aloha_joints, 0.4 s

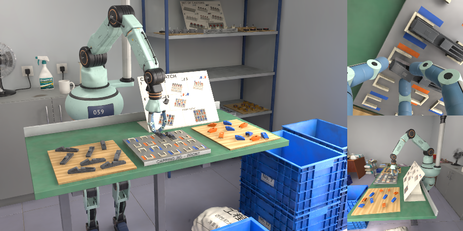R joints -17 44 96 -2 35 18, 502 159 63, 1 0 -100, 100 1 1, 27, tips 0 -34 147, 14 7 147, -13 7 147. Torso joints 311. Base. Camera 1956 -429 603, -87 41 -29, 43 90 -1
[-0.298, 0.771, 1.677, -0.043, 0.602, 0.320, 0.19, 0.000, -0.034, 0.147, 0.014, 0.007, 0.147, -0.013, 0.007, 0.147, 0.311, 0.000, 0.000, 0.000]

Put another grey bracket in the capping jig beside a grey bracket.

[-0.291, 0.783, 1.709, -0.011, 0.527, 0.313, 0.09, 0.000, -0.034, 0.147, 0.009, 0.006, 0.145, -0.008, 0.007, 0.145, 0.311, 0.000, 0.000, 0.000]
